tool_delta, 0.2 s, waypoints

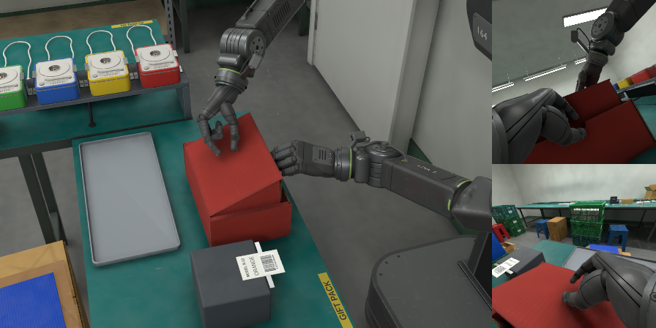R -45 724 902, 30 73 -61, -93 8 -36, 9, tips 13 24 105, 13 55 105, 5 36 62, -8 34 56, -18 32 50. L 50 765 902, -76 59 26, 64 74 19, 9, tips 13 -24 105, 13 -54 105, 5 -37 62, -8 -34 55, -18 -33 50. Base. Camera 852, -1 65 76, 100 1 0

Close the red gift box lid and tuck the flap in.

R497499504500500500501t498498500i500500500m500501500r500500500l500500500 L498502501500500500503t501500500i498494501m500500499r500500500l500500500 B500500500
